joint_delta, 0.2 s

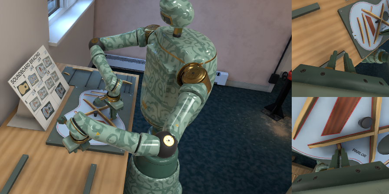R joints 78 21 -108 117 -138 93 51, 290 -59 37, -8 -4 -100, 37 -93 1, 7. L joints 61 44 -47 80 125 -115 1, 523 264 168, -4 -43 -90, -90 -38 23, 22. Torso joints 386. Base. Camera 647 1027 940, -37 -75 -55, -93 34 15

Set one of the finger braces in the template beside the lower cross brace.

R495509490526450488534493 L500499500498500500499500 B500500500
